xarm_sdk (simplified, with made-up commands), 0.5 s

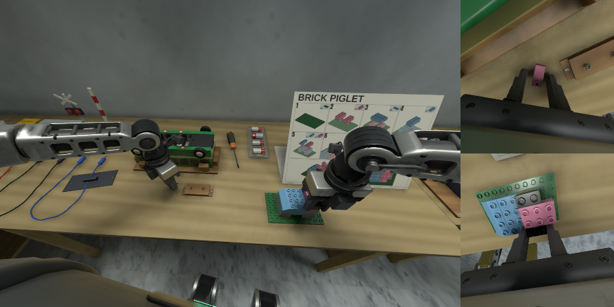R 340 -165 81, 0 0 -100, 18 -98 0, 31. L 357 277 19, 0 0 -100, -52 -85 0, 34. Base. Head 12 46. Camera 118 17 467, 67 15 -72, 21 -98 0
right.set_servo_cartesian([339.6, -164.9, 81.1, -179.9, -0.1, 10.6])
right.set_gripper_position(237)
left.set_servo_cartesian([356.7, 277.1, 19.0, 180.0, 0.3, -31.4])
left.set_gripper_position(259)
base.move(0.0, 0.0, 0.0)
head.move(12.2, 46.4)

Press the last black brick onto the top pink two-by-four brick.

right.set_servo_cartesian([338.7, -165.1, 80.1, -179.9, -0.1, 10.6])
right.set_gripper_position(353)
left.set_servo_cartesian([356.9, 277.1, 18.8, 180.0, 0.3, -31.4])
left.set_gripper_position(0)
base.move(-0.1, 0.0, 0.0)
